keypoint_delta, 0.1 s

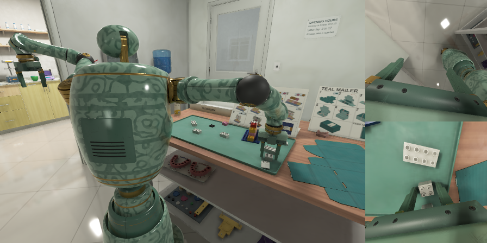R 388 428 689, 0 100 0, 89 0 -45, 48. L -814 118 950, 0 100 0, 100 0 -7, 110. Base. Camera 453, -1 34 94, 100 2 0

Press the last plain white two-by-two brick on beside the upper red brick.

R500500500536501482464501519 L500500500 B500500500
